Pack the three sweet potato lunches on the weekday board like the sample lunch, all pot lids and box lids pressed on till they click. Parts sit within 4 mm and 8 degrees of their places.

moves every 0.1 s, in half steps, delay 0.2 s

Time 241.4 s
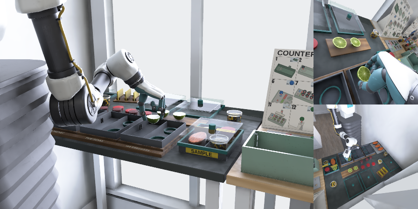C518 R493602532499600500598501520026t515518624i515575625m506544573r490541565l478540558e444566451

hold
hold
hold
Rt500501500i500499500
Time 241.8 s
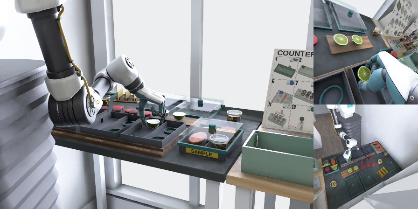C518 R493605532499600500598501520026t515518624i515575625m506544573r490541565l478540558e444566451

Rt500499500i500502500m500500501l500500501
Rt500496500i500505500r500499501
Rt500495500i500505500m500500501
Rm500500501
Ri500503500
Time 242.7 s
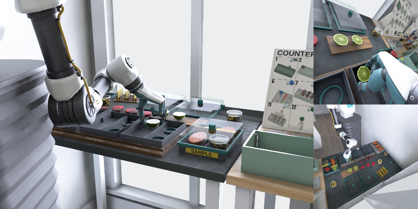C518 R493605532500600500598501520032t515515624i515579625m506544574r490540566l478540559e444566451

R500496500i501504500
R500492500t500495500
R498484500i501504500
R498476500
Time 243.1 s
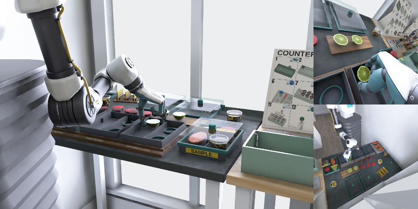C518 R493605532500600500598500520032t515515624i515580625m506544574r490540566l478540559e444566451

R498470500
R498462500t500501500i500499500
R498466500t501512499i500489499m500500498r500500499l501500499
Rt500502500i499499500m499500500r500500501l501499500
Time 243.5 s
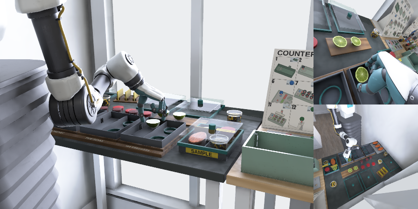C518 R493602532500600500598500520038t515510624i516583625m506544574r490540566l478540559e444566451

Ri499501500m500500501r500500501
Rm500500501l500500501
Ri500501500
R500496502t500497500i500503500
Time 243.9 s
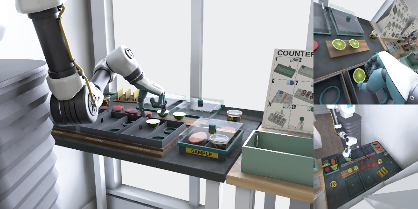C518 R493598532499600500598501520032t515514624i515580625m506544574r490540566l479539559e445565452

R511494511500494500500t500497500
R524492526500484500500
R543490543502474498500
R554488557502466500500
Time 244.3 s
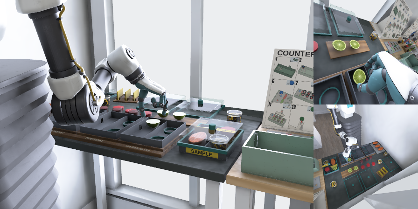C518 R494597533499600500597501523038t515511624i515583625m506544574r490540566l479539560e445565452

R563488566500462500500
R565484570500458500500
R563486568502460498500
R558484562502462498500
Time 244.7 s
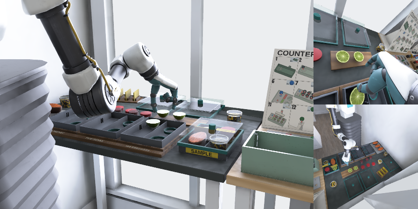C518 R505596544499600500590501544038t515510624i515583625m506544574r490540566l479539560e455562457

R547488551502470500500
R537488538502476500500
R519492521
R507494508
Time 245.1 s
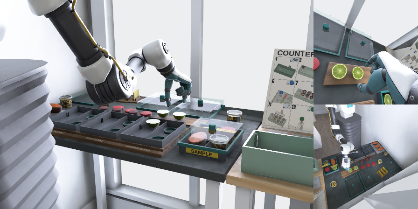C518 R516594556499600500578501563038t515510624i515583625m506544574r490540566l479539560e465556466

hold
hold
hold
hold
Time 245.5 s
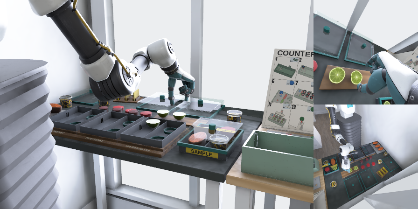C518 R518594558500600500575500566038t515510624i515583625m506544574r490540566l479539560e466554468

hold
R496496496500498500500
hold
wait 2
R498510500
